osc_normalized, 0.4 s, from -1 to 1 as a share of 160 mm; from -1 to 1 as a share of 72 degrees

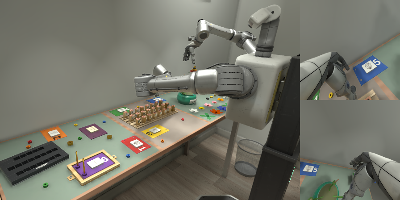R 602 -306 317, 1 0 -100, 87 -49 0, 104, tips 9 -10 133, 25 112 135, 7 113 135, -11 113 131. L 725 -78 75, -3 -15 -99, -99 12 1, 34, tips 14 -16 125, 16 -85 126, 7 -47 80, -11 -43 71. Base. Camera -182 966 569, 62 -69 -36, -73 -68 5

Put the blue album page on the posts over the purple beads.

[0.000, 0.000, 0.000, 0.000, 0.000, 0.000, -1.00, 0.000, 0.000, 0.000, 0.000, 0.000, 0.000, 0.000, 0.000, 0.000, 0.000, 0.000, 0.000, 0.165, -0.465, -0.121, 0.010, -0.003, 0.035, 0.35, 0.000, 0.000, 0.000, 0.000, 0.000, 0.000, 0.000, 0.000, 0.000, 0.000, 0.000, 0.000, 0.000, 0.000, 0.000]
